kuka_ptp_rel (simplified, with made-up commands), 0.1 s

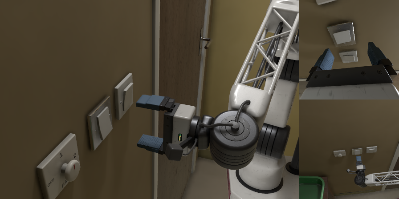R joints 22 -8 25 98 -94 80 25, 617 -435 1358, -19 -98 0, 0 0 100, 94. Camera 1163 -336 1734, -86 -14 -50, -16 99 0

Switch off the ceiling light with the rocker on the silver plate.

END
